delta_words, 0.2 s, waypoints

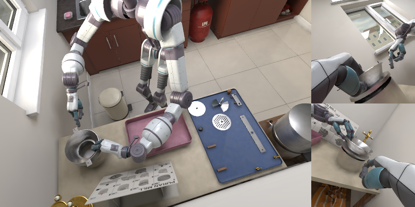R -604 1011 523, -1 97 -26, -5 -26 -97, 0, tips 45 96 117, 40 136 150, 8 50 80. L -424 964 286, -82 57 7, 57 82 -8, 0, tips 22 -49 152, 31 -67 154, 7 -68 154. Base. Camera 1113, -8 86 50, 100 9 0

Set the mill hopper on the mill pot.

R right 0t500500500i500499500m500500500 L right 1 down 11 away 1 tipleft 1t504470487i498522490m500515491 B500500500
